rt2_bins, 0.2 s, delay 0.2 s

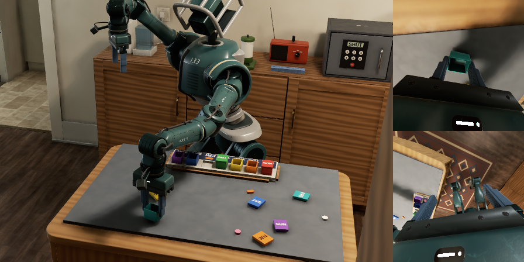R 415 31 296, 0 0 -100, 0 -100 0, 110. L 483 641 52, -1 -2 -100, 62 -79 1, 45. Base. Camera 874 1857 905, -36 -83 -43, -92 38 3

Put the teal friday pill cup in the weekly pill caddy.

0 128 128 128 128 128 128 0 109 113 143 129 128 161 159 128 128 128
